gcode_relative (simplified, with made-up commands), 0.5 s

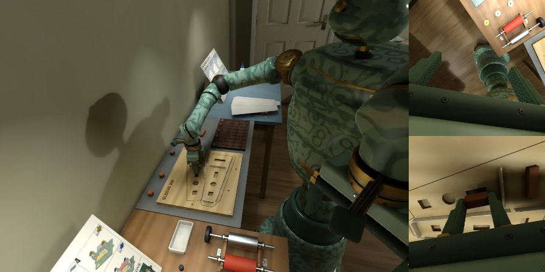R 464 -316 57, 1 0 -100, -47 -88 0, 37. L 451 291 443, 0 0 -100, 0 -100 0, 110. Base. Camera 678 357 762, -30 -74 -60, -90 43 -8

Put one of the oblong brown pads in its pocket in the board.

T1 G91 G1 X1.1 Y0.3 Z-10.1 A0.0 B0.0 C0.0 S26.8
